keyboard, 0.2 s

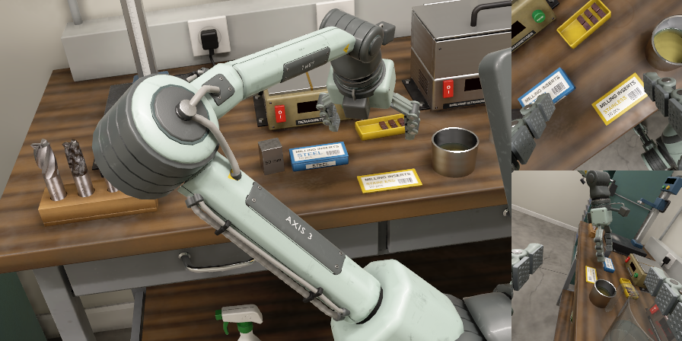R 434 406 748, -100 7 5, 3 -19 98, 116. L 122 535 844, 17 86 49, 94 1 -35, 105. Camera 627, -6 58 82, 99 11 0

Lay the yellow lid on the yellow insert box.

L> d8 f4 s7 i1 q8
